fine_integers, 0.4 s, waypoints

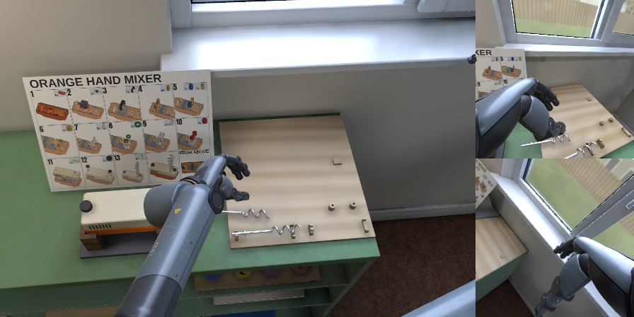R 421 -331 405, 0 0 -100, 100 0 0, 96, tips 17 -13 122, 29 106 123, 6 107 125, -18 107 121. L 500 162 196, -21 -63 -75, -94 33 -2, 35, tips 17 -21 123, 26 -73 124, 6 -73 124, -13 -40 67. Camera 104 381 1011, 48 -24 -84, -41 -91 4
42143,-33085,40454,-22251,-22141,-16,9600,1686,-1274,12192,2906,10600,12348,560,10702,12461,-1797,10681,12108,50023,16242,19638,14415,-20482,5632,3493,1699,-2139,12344,2590,-7283,12426,560,-7281,12431,-1306,-3980,6678

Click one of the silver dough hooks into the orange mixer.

42157,-33049,40459,-22250,-22143,-15,9600,1682,-1267,12195,2905,10593,12350,560,10697,12462,-1797,10676,12109,49951,14563,14632,15652,-23236,3546,3580,1702,-2076,12345,2589,-7318,12424,560,-7316,12429,-1326,-3978,6689
